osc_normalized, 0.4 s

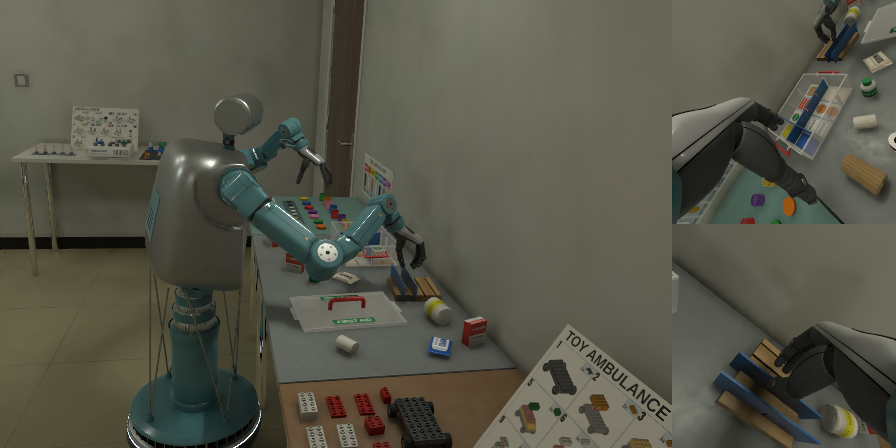R 620 -333 865, 0 0 -100, 96 -29 0, 17, tips 15 30 125, 21 63 125, 4 63 125. L 475 159 1018, 0 0 -100, -82 57 -1, 96, tips 15 12 123, 21 -106 124, 4 -106 125. Base. Camera -259 -1683 1482, 40 87 -30, 92 -40 7

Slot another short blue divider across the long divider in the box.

[0.001, 0.000, -0.175, 0.000, 0.000, 0.000, 0.64, 0.000, 0.000, 0.000, 0.000, 0.000, 0.000, 0.000, 0.000, 0.000, 0.000, 0.000, 0.000, 0.000, 0.000, 0.000, -1.00, 0.000, 0.000, 0.000, 0.000, 0.000, 0.000, 0.000, 0.000, 0.000, 0.000, 0.000, 0.000]
